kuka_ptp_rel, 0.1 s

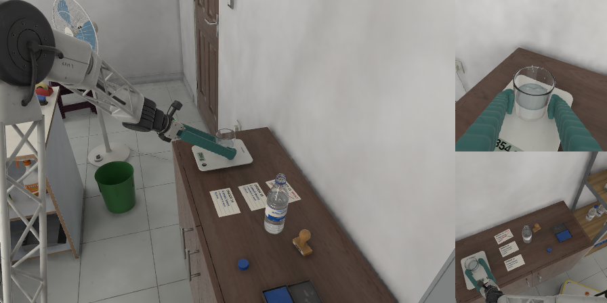R joints -14 17 120 -92 29 119, 972 24 52, 71 -32 -63, -41 -91 0, 73. Torso joints 190. Camera 23 -495 829, 71 37 -59, 48 -88 2

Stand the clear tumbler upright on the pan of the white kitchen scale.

GRIP(106.1)
